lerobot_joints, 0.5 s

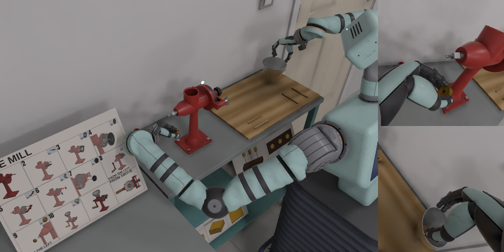R joints 105 82 -82 121 -133 72 -137, 542 -206 1002, 10 -1 -100, 98 16 10, 44, tips 12 11 104, 20 68 105, 5 67 105. L joints 30 56 21 78 143 -116 56, 493 401 951, -27 -84 -48, -96 20 20, 17, tips 13 -24 105, 20 -52 105, 6 -54 105. Torso joints 180. Base. Camera -228 931 1779, 58 -47 -67, -63 -77 0
{"right_j1.pos": 104.6, "right_j2.pos": 82.1, "right_j3.pos": -81.9, "right_j4.pos": 121.2, "right_j5.pos": -132.6, "right_j6.pos": 71.7, "right_j7.pos": -137.0, "right_grip.pos": 54, "right_thumb_x.pos": 12.4, "right_thumb_y.pos": 11.3, "right_thumb_z.pos": 104.3, "right_index_x.pos": 19.5, "right_index_y.pos": 67.9, "right_index_z.pos": 104.9, "right_middle_x.pos": 5.5, "right_middle_y.pos": 67.5, "right_middle_z.pos": 105.0, "left_j1.pos": 29.5, "left_j2.pos": 55.8, "left_j3.pos": 20.8, "left_j4.pos": 77.7, "left_j5.pos": 143.1, "left_j6.pos": -116.2, "left_j7.pos": 56.1, "left_grip.pos": 21, "left_thumb_x.pos": 12.7, "left_thumb_y.pos": -23.6, "left_thumb_z.pos": 104.5, "left_index_x.pos": 20.4, "left_index_y.pos": -52.3, "left_index_z.pos": 105.3, "left_middle_x.pos": 6.0, "left_middle_y.pos": -54.0, "left_middle_z.pos": 104.6, "t1.pos": 180.3, "forward.pos": 0.0, "left.pos": 0.0, "turn_left.pos": 0.0}

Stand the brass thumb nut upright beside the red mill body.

{"right_j1.pos": 104.5, "right_j2.pos": 82.0, "right_j3.pos": -81.9, "right_j4.pos": 121.2, "right_j5.pos": -132.7, "right_j6.pos": 71.6, "right_j7.pos": -136.9, "right_grip.pos": 54, "right_thumb_x.pos": 12.5, "right_thumb_y.pos": 11.4, "right_thumb_z.pos": 104.3, "right_index_x.pos": 19.5, "right_index_y.pos": 67.9, "right_index_z.pos": 104.9, "right_middle_x.pos": 5.5, "right_middle_y.pos": 68.0, "right_middle_z.pos": 104.9, "left_j1.pos": 25.2, "left_j2.pos": 50.2, "left_j3.pos": 21.9, "left_j4.pos": 91.8, "left_j5.pos": 136.1, "left_j6.pos": -118.3, "left_j7.pos": 44.6, "left_grip.pos": 3, "left_thumb_x.pos": 15.7, "left_thumb_y.pos": -36.6, "left_thumb_z.pos": 100.5, "left_index_x.pos": 19.0, "left_index_y.pos": -44.1, "left_index_z.pos": 102.6, "left_middle_x.pos": 5.0, "left_middle_y.pos": -50.0, "left_middle_z.pos": 103.6, "t1.pos": 180.7, "forward.pos": 0.0, "left.pos": 0.0, "turn_left.pos": 0.0}
